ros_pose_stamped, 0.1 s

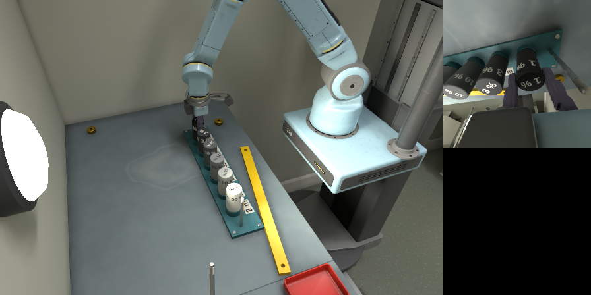R 474 -119 95, 1 0 -100, 0 -100 0, 39. Camera 710 698 736, -27 -71 -65, -94 35 0
pose: {position: {x: 0.4740, y: -0.1191, z: 0.0947}, orientation: {x: 1.000, y: 0.000, z: 0.004, w: 0.000}}
gripper: {position: 0.0385}

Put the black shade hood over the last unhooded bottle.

pose: {position: {x: 0.4739, y: -0.1191, z: 0.0947}, orientation: {x: 1.000, y: -0.001, z: 0.005, w: 0.000}}
gripper: {position: 0.0535}
